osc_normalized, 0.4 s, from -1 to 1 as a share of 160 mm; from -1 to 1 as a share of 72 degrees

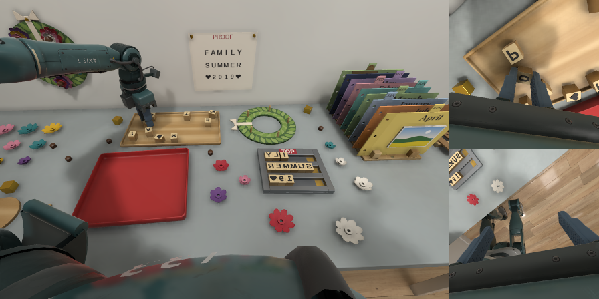R 318 -269 1135, 0 0 -100, 0 -100 0, 110. L 509 461 827, 0 1 -100, -36 -93 -1, 23. Base. Head 21 46. Camera 105 29 1238, 65 25 -71, 36 -93 0

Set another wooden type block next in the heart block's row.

[0.000, 0.000, 0.000, 0.000, 0.000, 0.000, -1.00, 0.002, -0.006, 0.080, 0.000, 0.000, -0.007, 0.69, 0.000, 0.000, 0.000, 0.000, 0.000]
